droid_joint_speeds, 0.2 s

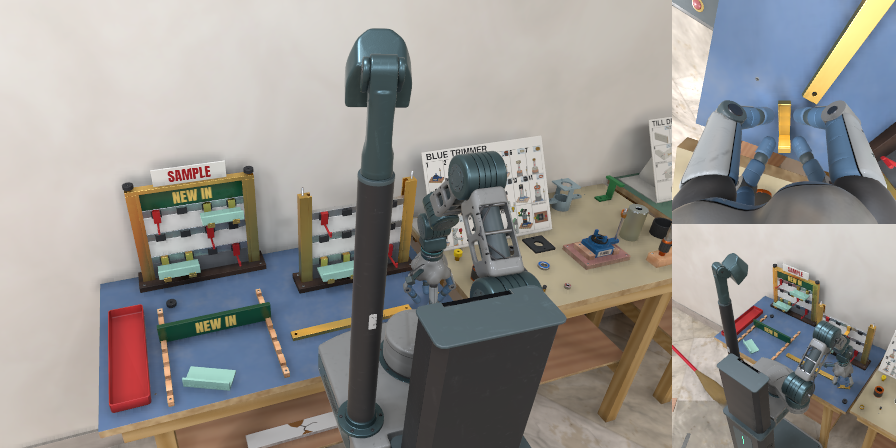R joints 110 -108 38 112 5 26 10, 379 -193 56, 5 -8 -100, 97 -23 7, 41, tips 0 -30 157, 30 0 158, 0 29 157, -30 0 157. Torso joints 594. Base. Camera -700 415 1096, 80 -24 -55, -28 -96 2

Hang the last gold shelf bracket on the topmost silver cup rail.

[-0.05, 0.05, 0.25, -0.03, -0.01, -0.22, 0.02, 0.75, 0.000, 0.000, 0.000, 0.000, 0.000, 0.000, 0.000, 0.000, 0.000, 0.000, 0.000, 0.000, 0.000, 0.000, 0.000, 0.00]
